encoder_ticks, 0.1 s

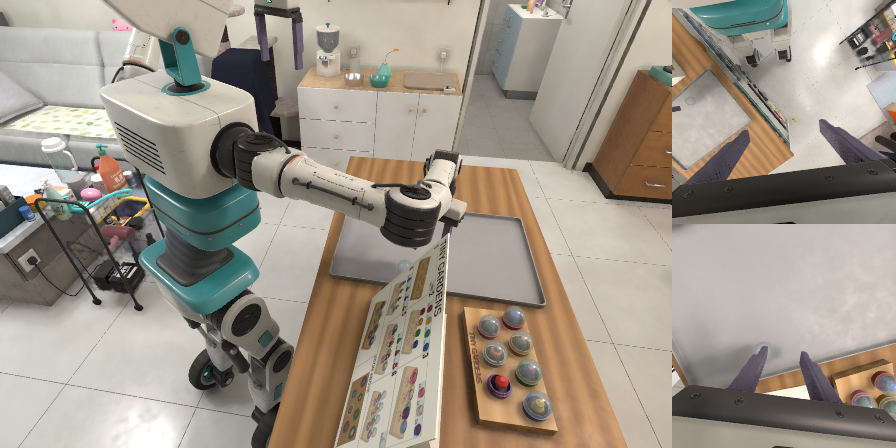R joints 84 85 -96 103 -94 79 14, 380 -481 95, 0 -1 -100, 6 -100 1, 59. L joints 143 16 -113 73 139 -101 51, 431 89 468, 0 0 -100, 0 100 0, 128. Torso joints 395. Base. Camera -345 -760 781, 60 50 -63, 64 -77 0
3002,3020,961,3218,982,2947,2210,59,3675,2229,757,2882,3635,903,2632,128,395,0,0,2048

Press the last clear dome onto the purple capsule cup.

2976,3037,954,3315,956,2921,2264,59,3675,2229,757,2882,3635,904,2632,128,395,0,0,2048
